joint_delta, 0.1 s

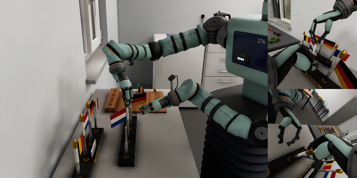R joints 62 41 -37 74 123 -100 -24, 548 -147 203, 0 -2 -100, 0 100 -2, 8, tips 12 29 104, 21 49 105, 5 51 105. L joints 39 2 -57 95 1 -82 151, 472 -154 153, 42 -74 -53, -87 -50 0, 13, tips 13 -27 104, 18 -52 105, 4 -52 105. Torso joints 273. Base. Camera 841 601 589, -37 -85 -38, -92 40 -1

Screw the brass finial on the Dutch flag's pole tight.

R448557490648304673767492t503515495i498494498m500492497 L501500501499500501500501t500500500m500500500 B500500500
